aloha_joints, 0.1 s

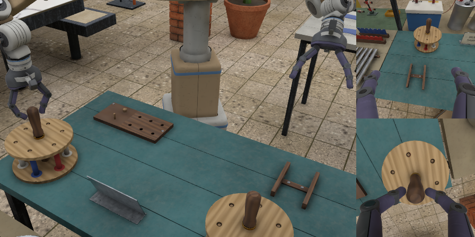R joints 50 44 -23 33 -82 -45 118, 400 -539 194, 0 -1 -100, 50 -86 0, 34, tips 0 -25 145, 0 25 146. L joints 12 31 1 107 -62 -37 144, 493 268 308, 69 -37 -62, -47 -88 0, 126, tips 0 74 146, 0 -74 147. Torso joints 725. Base. Camera 1320 -217 776, -82 9 -57, 11 99 0
[0.218, 0.534, 0.009, 1.869, -1.074, -0.639, 2.511, 1.00, 0.000, 0.074, 0.146, 0.000, -0.074, 0.147, 0.877, 0.770, -0.395, 0.571, -1.429, -0.780, 2.060, 0.27, 0.000, -0.025, 0.145, 0.000, 0.025, 0.146, 0.725, 0.000, 0.000, 0.000]

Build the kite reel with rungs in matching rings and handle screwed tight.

[0.217, 0.534, 0.009, 1.869, -1.074, -0.639, 2.511, 1.00, 0.000, 0.075, 0.146, 0.000, -0.074, 0.147, 0.901, 0.785, -0.490, 0.576, -1.427, -0.704, 1.616, 0.28, 0.000, -0.026, 0.145, 0.000, 0.026, 0.146, 0.725, 0.000, 0.000, 0.000]
